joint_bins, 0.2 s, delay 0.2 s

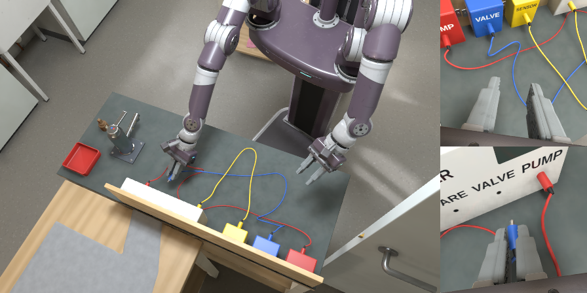R joints -10 47 58 33 73 -6 112, 677 -100 71, 70 2 -72, 4 -100 1, 13. L joints 28 -19 77 93 99 27 46, 435 276 190, 64 -17 -75, -25 -97 0, 34. Torso joints 803. Base. Camera 828 395 1163, -28 -36 -89, -66 75 -9

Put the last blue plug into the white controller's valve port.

133 140 118 119 122 146 121 1 128 128 128 128 128 128 128 93 128 128 128 128
